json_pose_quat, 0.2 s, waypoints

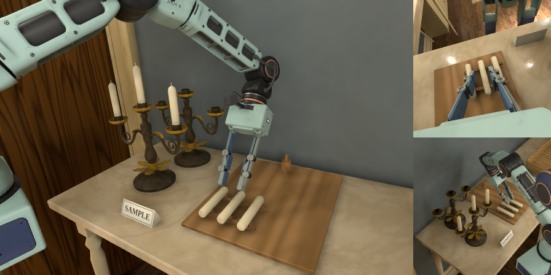R 483 -138 97, -59 -14 -79, -24 97 1, 36. Camera 74 -523 428, 61 70 -37, 73 -68 -8
{"arm": {"position": [0.483, -0.138, 0.097], "rotation": [0.319, 0.116, -0.940, 0.036], "gripper": 0.036}}

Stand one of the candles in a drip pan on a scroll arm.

{"arm": {"position": [0.483, -0.139, 0.089], "rotation": [0.324, 0.123, -0.937, 0.046]}}
